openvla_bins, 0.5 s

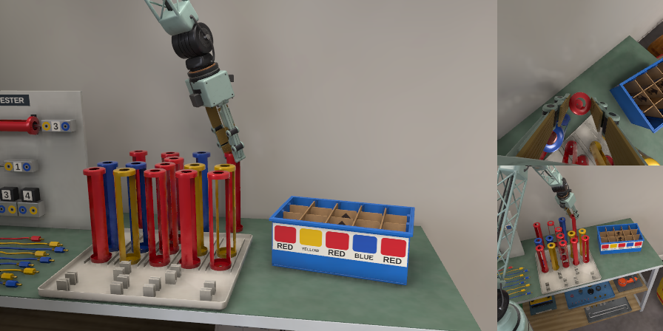R -48 -43 1398, 31 87 38, 54 17 -83, 52. Base. Camera 1311, -1 -98 -22

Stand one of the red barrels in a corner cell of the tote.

129 77 116 129 128 128 68 128 128 128
